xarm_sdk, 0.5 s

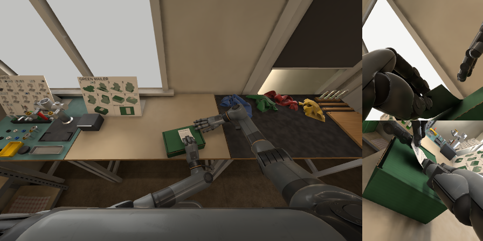R 567 -180 873, 0 24 -97, -4 97 24, 28, tips 58 103 74, 33 143 97, 6 153 101, -22 144 97. L 475 -46 915, 86 26 -44, -42 -11 -90, 0, tips 17 -41 123, 24 -53 124, 6 -55 123, -13 -52 120. Base. Head 0 52. Camera 125 0 1548, 62 0 -79, 0 -100 0
right.set_servo_cartesian([567.4, -180.3, 872.8, 166.4, 0.6, -177.9])
right.set_gripper_position(252)
right.move_thumb(58.4, 102.8, 73.6)
right.move_index(33.3, 142.7, 96.7)
right.move_middle(5.6, 152.8, 101.5)
right.move_ring(-21.9, 144.4, 96.6)
left.set_servo_cartesian([474.7, -45.7, 914.6, -116.0, 0.5, -73.7])
left.set_gripper_position(0)
left.move_thumb(16.9, -41.4, 122.8)
left.move_index(24.0, -53.1, 124.4)
left.move_middle(5.6, -54.8, 123.4)
left.move_ring(-13.0, -51.5, 120.3)
base.move(0.0, 0.0, 0.0)
head.move(0.0, 52.0)

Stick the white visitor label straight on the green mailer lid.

right.set_servo_cartesian([559.7, -153.9, 865.9, 166.4, 0.6, -176.8])
right.set_gripper_position(250)
right.move_thumb(58.5, 102.7, 73.7)
right.move_index(33.0, 142.3, 97.0)
right.move_middle(5.6, 152.7, 101.4)
right.move_ring(-21.7, 144.7, 96.6)
left.set_servo_cartesian([474.4, -46.1, 914.5, -116.0, 0.5, -73.7])
left.move_thumb(18.8, -51.3, 119.4)
left.move_index(23.1, -45.0, 121.3)
left.move_middle(5.6, -50.5, 121.3)
left.move_ring(-13.3, -50.9, 119.6)
base.move(0.1, 0.1, 0.0)
head.move(-0.1, 52.0)
